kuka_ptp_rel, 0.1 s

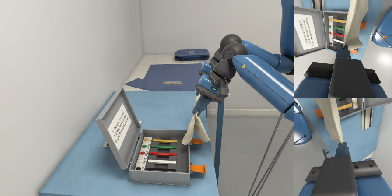R joints -38 -15 133 -14 -93 -63, 375 -54 203, 48 6 -88, 87 11 48, 2. L joints -36 -21 137 -19 -94 -53, 355 109 204, 48 6 -88, -87 -10 -48, 4. Torso joints 821. Base. Camera 231 820 579, 37 -84 -41, -93 -37 -7

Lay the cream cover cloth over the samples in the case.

R: PTP_REL {A1 0.33, A2 0.02, A3 -0.07, A4 0.21, A5 0.11, A6 -0.24}
R: GRIP(0.0)
L: PTP_REL {A1 -0.05, A2 0.24, A3 -0.20, A4 -0.03, A5 -0.13, A6 0.00}
L: GRIP(0.0)
SET_base({forward -15.1, left 9.5, turn_left 1.42})
